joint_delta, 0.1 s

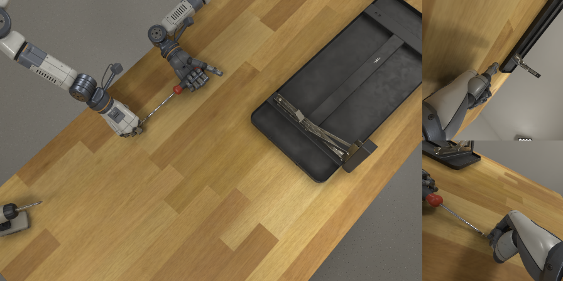R joints 82 14 -121 76 -100 17 -143, 469 72 14, -17 20 -96, 76 65 0, 0, tips 21 44 80, 17 49 125, 6 44 75, -10 40 66, -23 38 60. L joints -8 35 -46 110 118 87 85, 378 286 88, 80 43 43, -21 -47 86, 0, tips 66 -95 80, 22 -36 65, 5 -33 66, -12 -32 66, -27 -37 69. Torso joints 690. Camera 956 315 1205, -33 -2 -94, 4 100 -3

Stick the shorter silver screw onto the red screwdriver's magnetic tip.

R500498500498502501499500t500500500i499503501m500500500r500499501l500500500 L502495501498500502501500t498499500i500497494m500496493r501499496l500500498
